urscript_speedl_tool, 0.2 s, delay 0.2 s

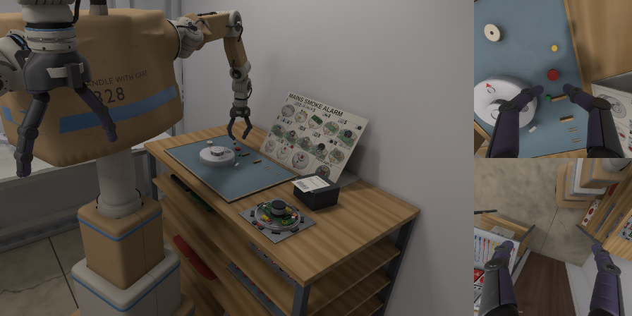R -241 243 491, 0 100 0, 55 0 83, 126, tips 0 -74 146, 0 74 147. L 37 631 1464, 0 100 -1, 94 0 35, 31, tips 0 24 146, 0 -23 146. Base. Camera 707, 2 45 89, 100 -5 0

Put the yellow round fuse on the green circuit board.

speedl(in_tool([-0.002, 0.000, 0.001, 0.00, 0.00, 0.00]), a=5) # right
rq_move(0) # right
set_thumb([0.000, 0.000, 0.000]) # right
set_index([0.000, 0.000, 0.000]) # right
speedl(in_tool([0.115, 0.030, 0.041, -0.05, 0.02, 0.03]), a=5) # left
rq_move(192) # left
set_thumb([0.000, 0.000, 0.000]) # left
set_index([0.000, 0.000, 0.000]) # left
set_base([0.000, 0.000, 0.00])
